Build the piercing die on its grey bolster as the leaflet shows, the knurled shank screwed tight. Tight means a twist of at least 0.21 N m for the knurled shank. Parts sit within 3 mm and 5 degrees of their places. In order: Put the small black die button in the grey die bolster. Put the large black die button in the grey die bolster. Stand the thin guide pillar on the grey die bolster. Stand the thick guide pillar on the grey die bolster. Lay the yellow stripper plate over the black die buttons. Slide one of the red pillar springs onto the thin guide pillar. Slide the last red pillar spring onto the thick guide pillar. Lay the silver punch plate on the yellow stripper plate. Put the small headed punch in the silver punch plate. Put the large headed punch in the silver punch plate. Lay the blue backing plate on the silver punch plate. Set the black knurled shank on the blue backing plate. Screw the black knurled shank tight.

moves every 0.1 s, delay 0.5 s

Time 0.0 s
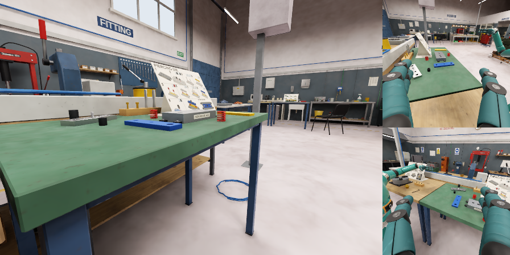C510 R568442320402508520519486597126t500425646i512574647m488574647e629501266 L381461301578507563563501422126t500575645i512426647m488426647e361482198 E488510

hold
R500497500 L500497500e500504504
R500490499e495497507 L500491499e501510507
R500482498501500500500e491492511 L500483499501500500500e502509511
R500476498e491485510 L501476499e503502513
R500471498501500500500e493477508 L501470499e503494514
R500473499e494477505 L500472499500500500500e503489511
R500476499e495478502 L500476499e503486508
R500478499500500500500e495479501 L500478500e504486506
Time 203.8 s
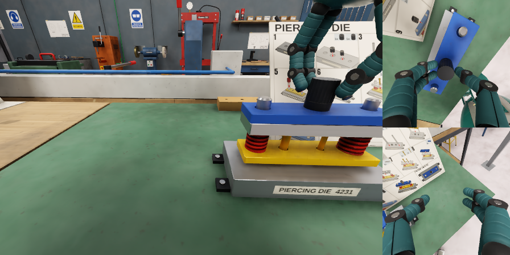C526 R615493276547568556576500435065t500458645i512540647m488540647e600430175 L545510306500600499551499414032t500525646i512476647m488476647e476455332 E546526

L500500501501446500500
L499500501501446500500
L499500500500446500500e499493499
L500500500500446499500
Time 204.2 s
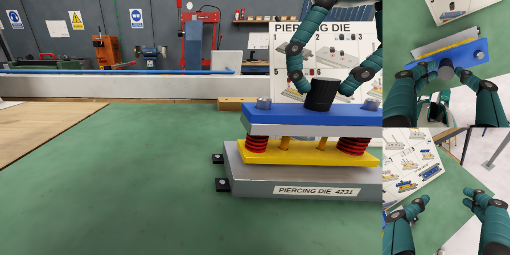C526 R615493276547568556576500435065t500458645i512540647m488540647e600430175 L545510306500600500597500477032t500525646i512476647m488476647e475452332 E546526

L500500501500445500500
L499500501500445500500
L499500500500446500500
L499500499500453500500
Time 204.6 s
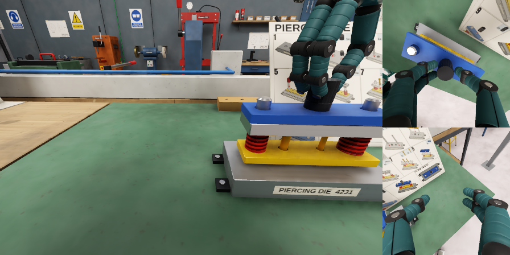C526 R615493276547568556576500435065t500458645i512540647m488540647e600430175 L545510306500600500578500563032t500525646i512476647m488476647e475450332 E546526

L500500500500463500500
L500500500500478500500
Le500495499
hold
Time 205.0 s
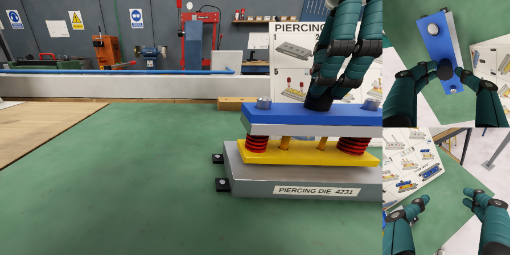C526 R615493276547568556576500435065t500458645i512540647m488540647e600430175 L545510307500600500518500598032t500525646i512476647m488476647e475448331 E546526

hold
L499500500500501500500t500495500i500505500m500506500
L500500500500503500500i500506500
L500500501500505500500t500495500i500506500m500507500
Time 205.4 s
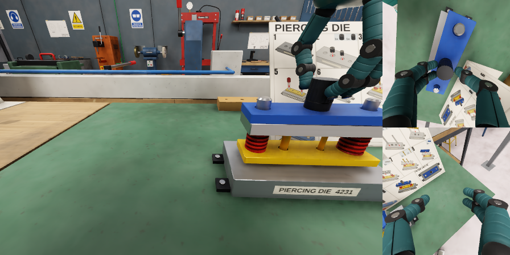C526 R615493276547568556576500435065t500458645i512540647m488540647e600430175 L545510307500600500473501596032t500525646i512476647m488476647e475447331 E546526

L500500501500508500500t500499499i500501499m500502499
L500500501500516500500t500493498i500505498m500506498
L500500500500525500500t500488495i500510496m500510496
L500500500500536500500t500487495i500511496m500512496
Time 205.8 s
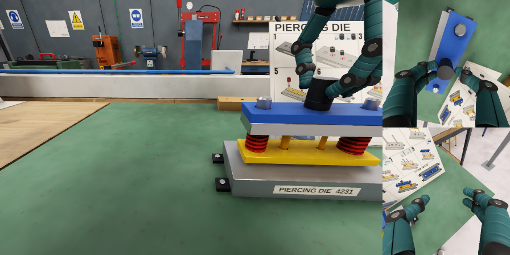C526 R615493276547568556576500435065t500458645i512540647m488540647e600430175 L545510307500600500474500597027t500523646i512478647m488478647e474446331 E546526

L501500500500545500500
L501500500500549500500
L500499500500551500500i500511497
L500499500500551500500t500487495m500512496
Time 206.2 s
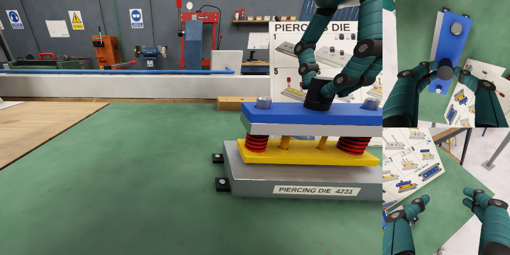C526 R615493276547568556576500435065t500458645i512540647m488540647e600430175 L545510307500600499498501600023t500520645i512480647m488480647e474447331 E546526

L500500500500550500500t500486495
L500500499500551500500i500512496m500513495
L500500499500551500500e501501500
L500500500500551500500m500512496
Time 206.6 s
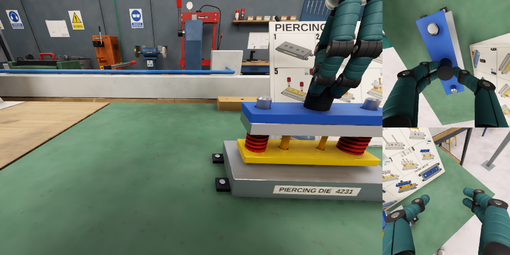C526 R615493276547568556576500435065t500458645i512540647m488540647e600430175 L545510307500600499555500583023t500520645i512480646m488480647e475450332 E546526

L500499500500550500500
L499500499500551500500
L499500500500549500500
L499500500500543500500
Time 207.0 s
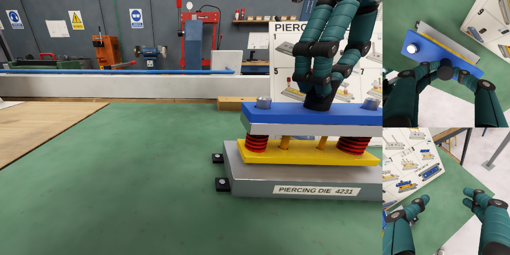C526 R615493276547568556576500435065t500458645i512540647m488540647e600430175 L545510306500600500597500523022t500520645i512480646m488480647e475452332 E546526

L499500500500535500500
L499500500500520500500
L500500500500507500500
hold
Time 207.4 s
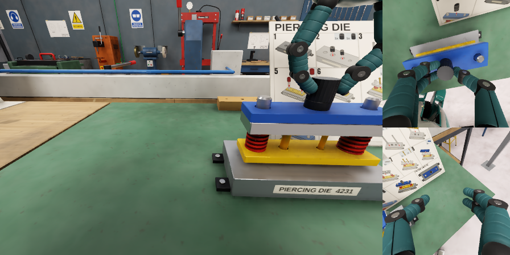C526 R615493276547568556576500435065t500458645i512540647m488540647e600430175 L545510306500600500587500451022t500520645i512481646m488481647e475453332 E546526

hold
L499499500500505500500t500478490i500517493m500518493
L499499500500511500500t500472486i500522491m500522491
L500500500500515500500m500523491
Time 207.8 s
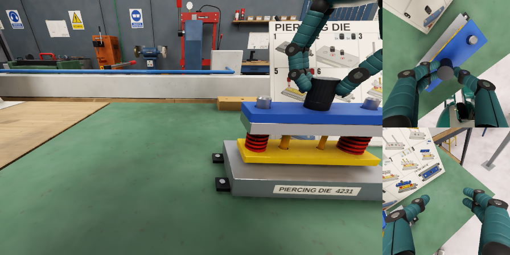C526 R615493276547568556576500435065t500458645i512540647m488540647e600430175 L545510306501600500560500420022t500520645i512481646m488481647e475455332 E546526

L500499500500516500500t500472486i500522491
L499499500500516500500m500523490
L499499500500516500500
L500499500500516500500
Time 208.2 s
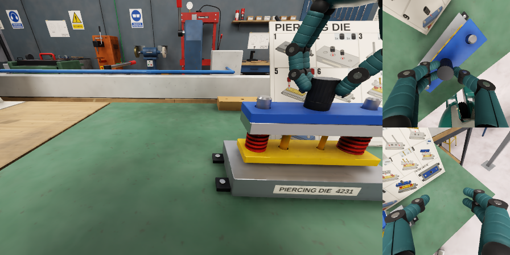C526 R615493276547568556576500435065t500458645i512540647m488540647e600430175 L545510306501600500556499417022t500520645i512481646m488481647e475455333 E546526

L500499500500516500500
L499499500500516500500
L499499500500516500500
L500499500500516500500
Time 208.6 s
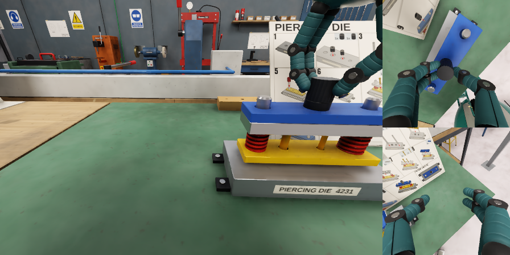C526 R615493276547568556576500435065t500458645i512540647m488540647e600430175 L545510306501600500535500406021t500520645i512481646m488481647e475455333 E546526

L500499500500516500500e500497500
L499499500500516500500
L499499500500515500500
L500499500500512500500
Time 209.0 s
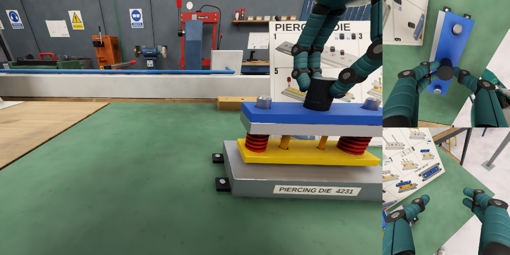C526 R615493276547568556576500435065t500458645i512540647m488540647e600430175 L545510306501600500513500401021t500520645i512481646m488481647e475456333 E546526

L500499500500509500500
L500500500500498500500
hold
hold
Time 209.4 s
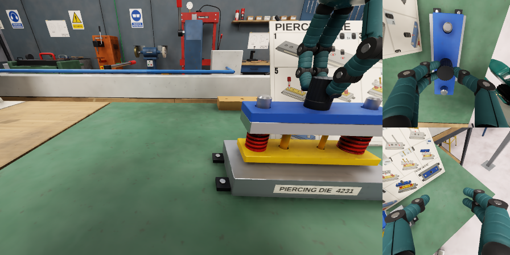C526 R615493276547568556576500435065t500458645i512540647m488540647e600430175 L545510306501600500490500401021t500520645i512481646m488481647e475455333 E546526

hold
hold
Lt500481492i500515495m500515495
Lt500495499i500504499m500504499
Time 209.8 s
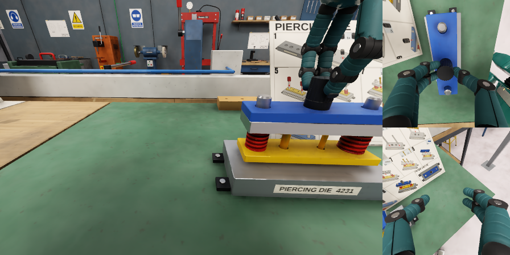C526 R615492276547568556576500435065t500458645i512540647m488540647e600430174 L545510306501600500486500401021t500520645i512481646m488481647e476456333 E546526

Lt500501500i500499500m500499500
L499499500t500502500i500498500m500498500
L499496500t500503500i500497500m500497500
L500491500t500505500i500495500m500494500
L500482500t500514500i500486500m500486500
L498473499t500520500i500480500m500480500
L492469496t500517500i500483500m500483500
L484469492
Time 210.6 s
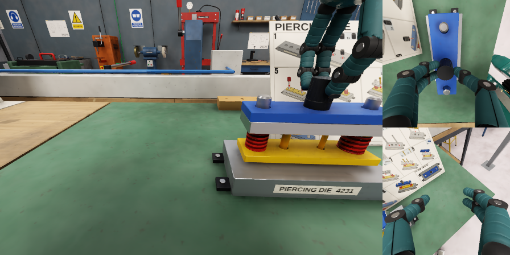C526 R615493276547568556576500435065t500458645i512540647m488540647e600430175 L545509306500600500486500401027t500522645i512478647m488479647e475455333 E546526

L477473489
L474477488
L477483489
L484488492
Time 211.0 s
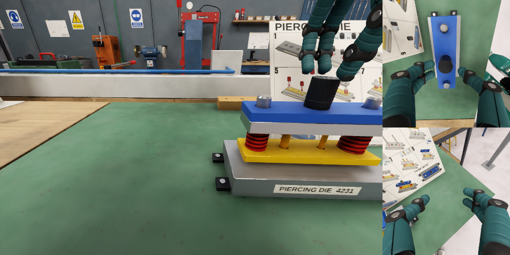C526 R615493276547568556576500435065t500458645i512540647m488540647e600430175 L544500305501600500486500401059t500539646i512463647m488463647e474450332 E546526

L492494496
hold
hold
hold
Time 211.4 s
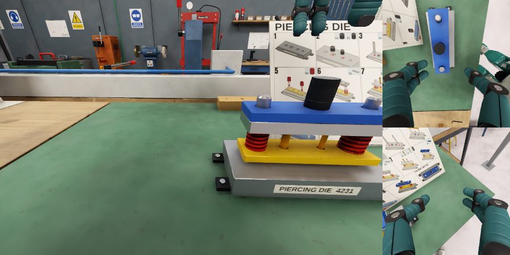C526 R615492276547568556576500435065t500458645i512540647m488540647e600430175 L534489301501600500485500401071t500545646i512456647m488456647e468445333 E546526

hold
hold
hold
hold
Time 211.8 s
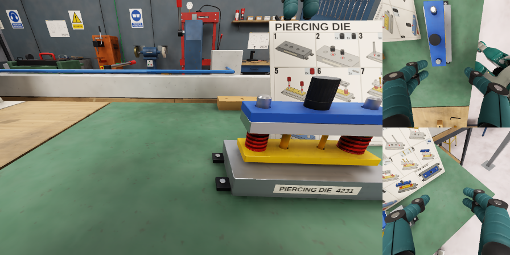C526 R615493276547568556576500435065t500458645i512540647m488540647e600430175 L531487299501600500485500401071t500545646i512456647m488456647e467444333 E546526

hold
hold
hold
hold
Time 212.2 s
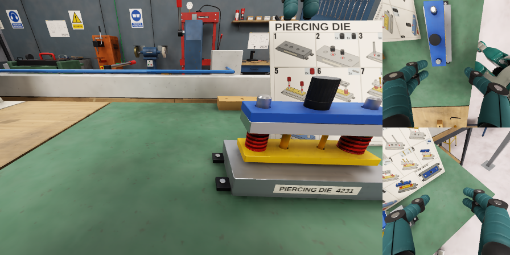C526 R615492276547568556576500435065t500458645i512540647m488540647e600430175 L531487299500600500485500401071t500545646i512456647m488456647e467444333 E546526

hold
hold
